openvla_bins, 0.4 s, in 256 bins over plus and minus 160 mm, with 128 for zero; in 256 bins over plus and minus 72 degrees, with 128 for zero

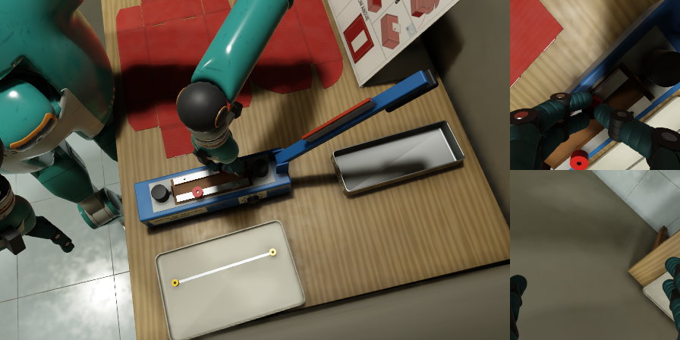R -335 145 543, -19 70 69, 54 -51 67, 126, tips 0 -75 146, 12 74 147, -12 74 147. L -64 -9 779, 5 35 94, 83 50 -23, 2, tips 0 8 142, 12 -11 145, -12 -12 145. Base. Camera 829, -5 -34 -94

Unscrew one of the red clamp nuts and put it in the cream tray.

128 128 128 128 128 128 255 128 128 128 128 128 128 128 128 128 129 127 128 124 101 57 0 128 128 128 128 128 128 128 128 128 128 128 128
